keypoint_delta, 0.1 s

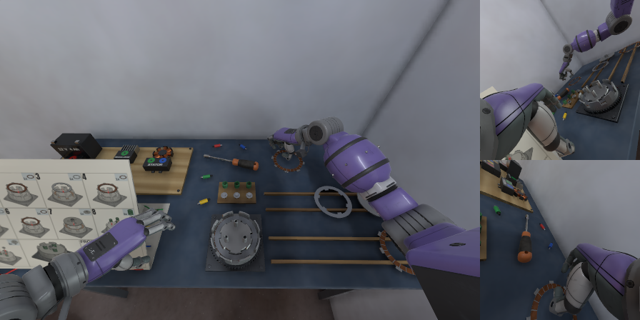R 149 481 480, -1 99 15, -65 -12 75, 19, tips 17 23 106, 17 71 108, 6 43 74, -10 40 66. L -188 422 135, 23 92 32, -54 39 -74, 70, tips 15 -4 125, 21 -89 125, 4 -89 125, -12 -90 122. Base. Camera 539, 0 74 68, 100 0 0

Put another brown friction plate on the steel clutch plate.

R515518563501499465504506480t500500500i499500500m500500500r500500500 L500500500498502497502498504t500499500i500500500m500499500r500500500 B500500500
